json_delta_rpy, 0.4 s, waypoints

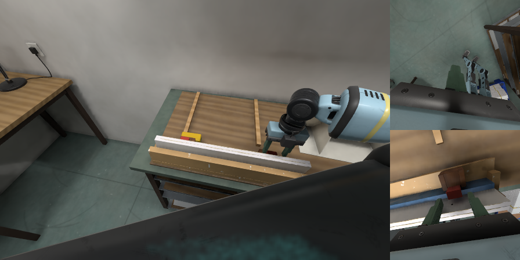R 339 -380 947, -7 3 -100, -44 -90 0, 58. L 286 482 1092, -11 -4 -99, 30 -95 0, 0. Base. Head -14 49. Camera 104 -19 1429, 64 -16 -75, -25 -97 0

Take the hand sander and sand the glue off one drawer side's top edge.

{"right": {"position": {"x": 30.7, "y": 34.9, "z": 42.6}, "rotation": {"roll": 0.5, "pitch": -0.4, "yaw": 11.5}}, "left": {"position": {"x": -0.1, "y": 0.1, "z": -0.3}}, "base": {"forward": 0.1, "left": -0.2, "turn_left": 0.0}}
